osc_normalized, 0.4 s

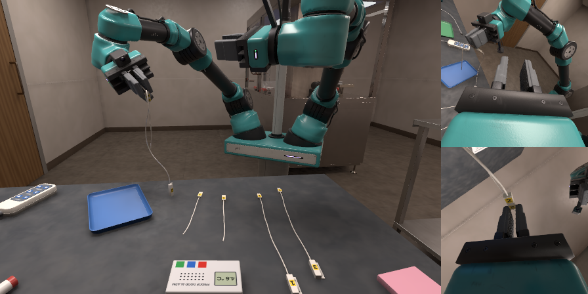R 851 -123 293, 37 85 -38, -73 52 44, 9. L 760 33 371, -7 -100 1, -92 7 38, 26. Camera 1257 252 323, -86 -40 -31, -42 91 0

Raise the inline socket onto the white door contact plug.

[0.193, -0.218, -0.301, -0.301, 0.188, -0.294, 1.00, -0.016, 0.030, 0.026, 0.000, 0.000, 0.000, 0.45]
